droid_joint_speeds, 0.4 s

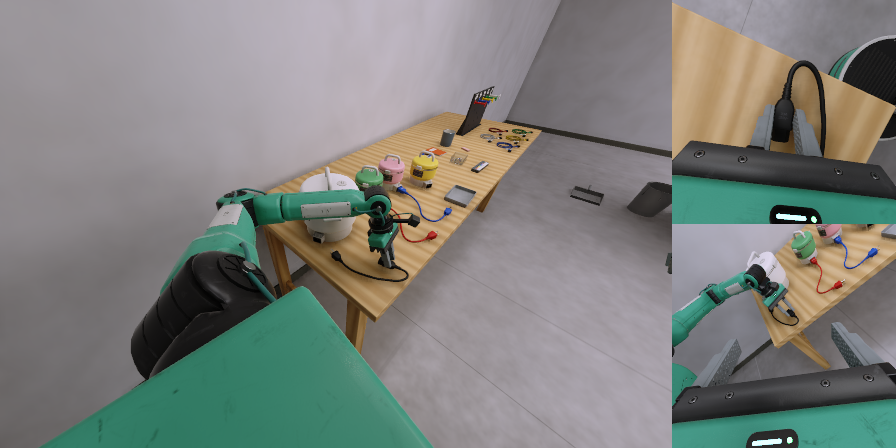R joints 60 29 -29 102 -76 81 -2, 578 -66 1157, -1 90 -43, 90 -18 -40, 110. L joints 39 65 -44 113 -99 78 -31, 520 324 844, 11 -31 -94, -94 -35 1, 23. Torso joints 589. Camera 107 68 1388, 47 60 -65, 79 -62 0

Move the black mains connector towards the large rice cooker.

[0.00, 0.00, 0.00, 0.00, 0.00, 0.00, 0.00, 0.00, -0.03, -0.02, -0.05, -0.04, 0.07, 0.02, -0.46, 1.00, 0.000]
